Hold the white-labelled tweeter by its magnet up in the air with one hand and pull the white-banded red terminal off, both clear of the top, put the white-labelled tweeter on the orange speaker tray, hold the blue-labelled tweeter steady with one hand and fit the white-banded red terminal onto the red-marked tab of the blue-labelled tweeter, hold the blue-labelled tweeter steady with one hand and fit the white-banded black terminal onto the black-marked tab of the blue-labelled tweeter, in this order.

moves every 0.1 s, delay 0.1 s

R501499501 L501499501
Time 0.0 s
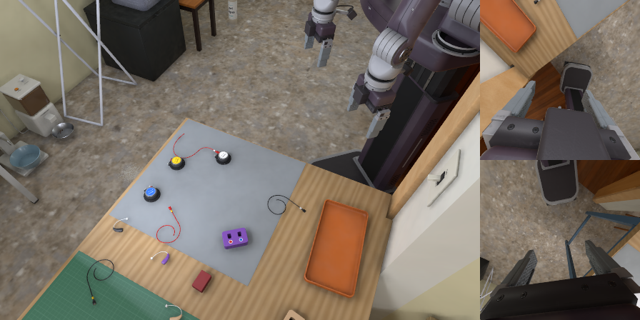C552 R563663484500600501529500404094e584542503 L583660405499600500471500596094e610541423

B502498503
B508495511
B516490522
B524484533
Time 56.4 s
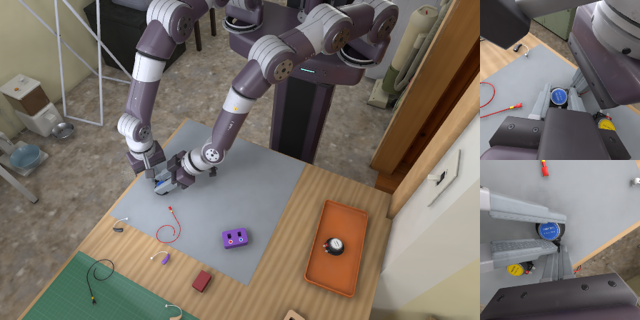C552 R434709394499600501416500446003e462601433 L440705384422562491490502599035e521614411

R499498504500500500500 L501499502
L502499501
L503499500
R500499502
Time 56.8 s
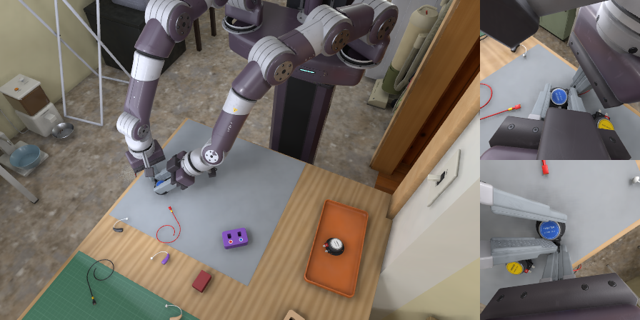C552 R433709395500600500416500446003e461601433 L439704384421561494492500600035e521614411

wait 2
R500499501
R500499500501500501510
R500499500501500501506
R501499500500500500500
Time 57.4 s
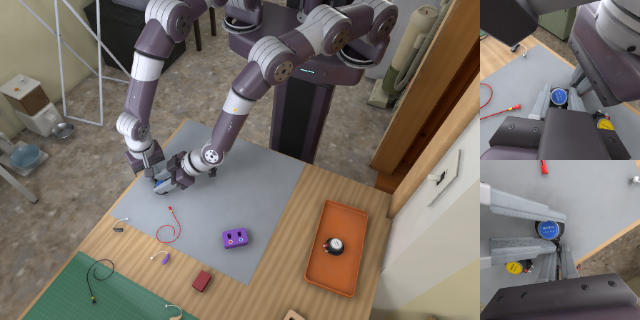C552 R433709394500600501416500446013e461601433 L439704384422562494492500600035e521614411

hold
hold
hold
hold
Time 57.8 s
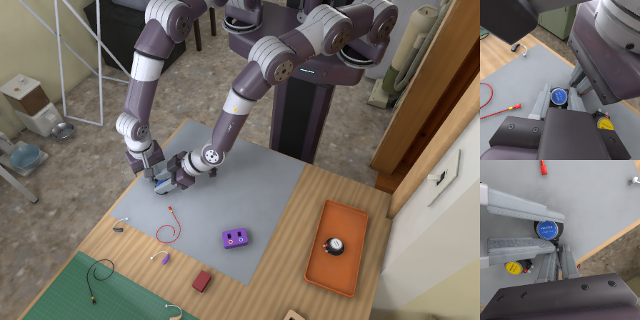C552 R433709395500600501416500446009e461601433 L439704384422562494492500600035e521614411

R501499501
hold
R501497501
R500494501
R499489503
R498483506500500500507
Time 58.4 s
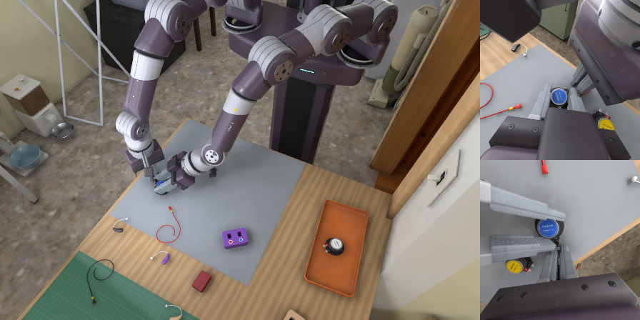C552 R433708395500600501416500446009e461599434 L439704384422562494492500600035e521614411

R497476508
R496469508500500500518 L502499501500500500504
R497466507
R498467505501500500509 L502499501500500500517
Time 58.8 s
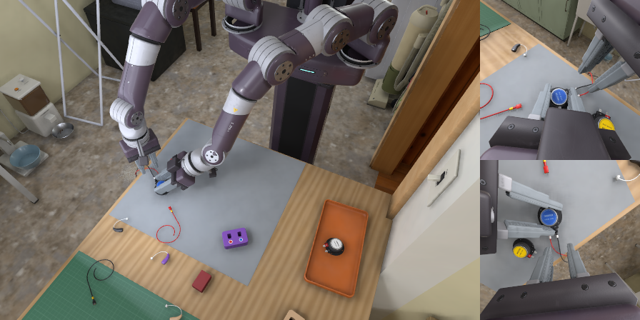C552 R431696398500600500416500446032e461588438 L439704384422562494492500600035e521614411

R500474502
R501482501 L501497500500500500504
R501490500 L501495500
L502492501
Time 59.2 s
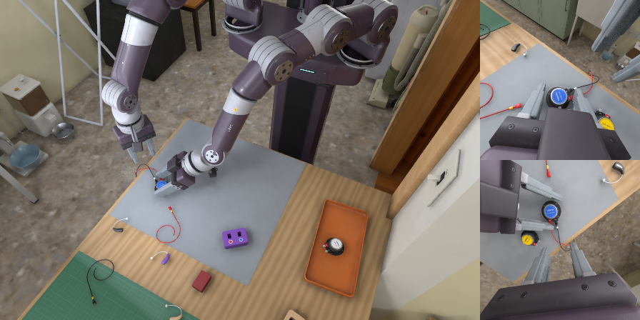C552 R430687399500600501416500446041e462582439 L440704384422562494492500600056e521613411

R502499501 L506485502
L512478502500500500503
L522474502
L530475503
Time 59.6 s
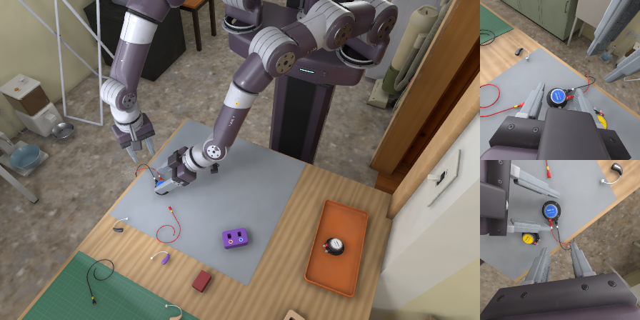C552 R430687399500600501416501446041e462582439 L443697384422562493492500600059e523602410

L527480503
L520487503
L511493501
L504497501
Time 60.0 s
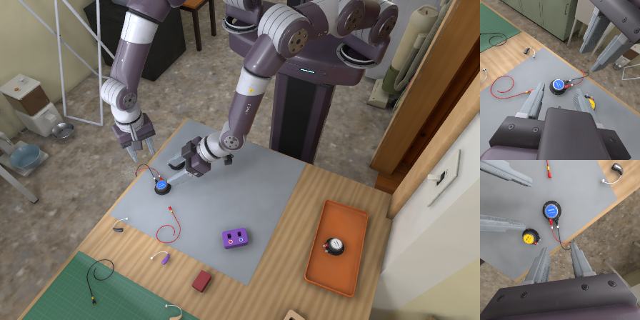C552 R430686399500600501416501446041e462582439 L453689385422562493492500600059e527593409

hold
hold
hold
hold
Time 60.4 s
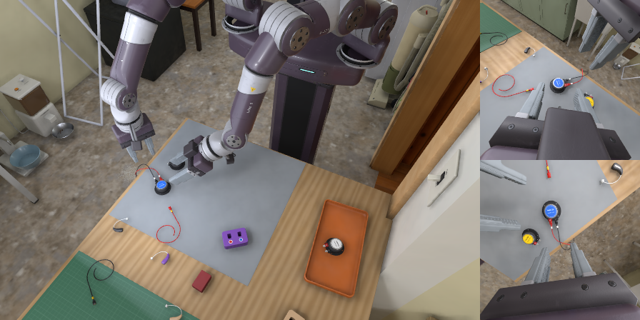C552 R430687399500600501416501446041e462582439 L453689385422562494492500600059e527593409

hold
hold
hold
hold
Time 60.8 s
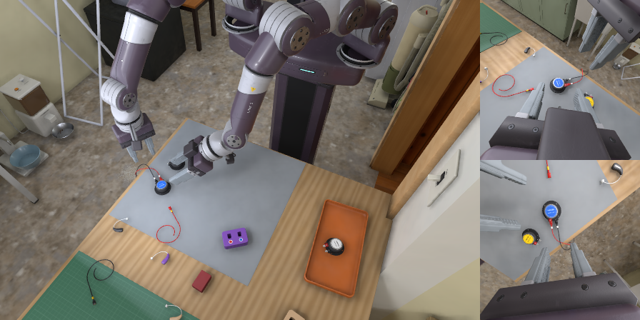C552 R430687399500600501416501446041e462582439 L453689385422562494492500600059e527593409

hold
hold
hold
hold
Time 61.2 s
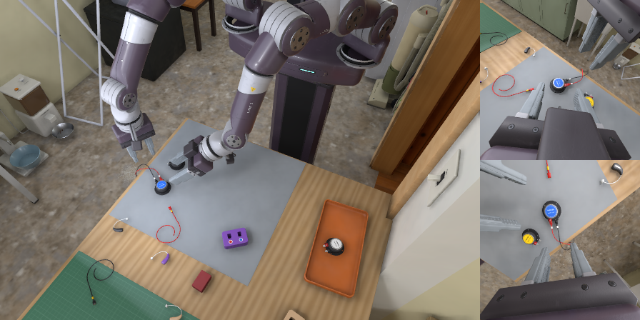C552 R430687399500600501416501446041e462582439 L453689385422562494492500600059e527593409

done
